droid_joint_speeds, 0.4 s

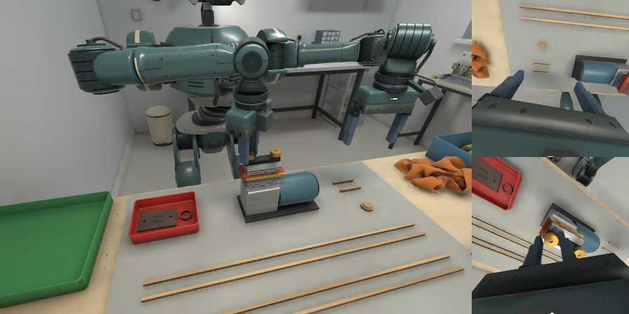R joints 99 10 -88 83 -81 94 -150, 453 23 992, -2 1 -100, -70 72 2, 31. L joints 103 57 -90 93 98 -101 -151, 479 318 1013, 0 0 -100, -14 -99 0, 100. Torso joints 348. Base. Camera 869 -106 1279, -81 19 -56, 23 97 0

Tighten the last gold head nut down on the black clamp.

[0.00, 0.00, 0.00, 0.00, 0.00, 0.00, -0.01, 0.89, 0.00, 0.00, 0.00, 0.00, 0.00, 0.00, 0.00, 0.09, 0.000, 0.000, 0.000, 0.000]
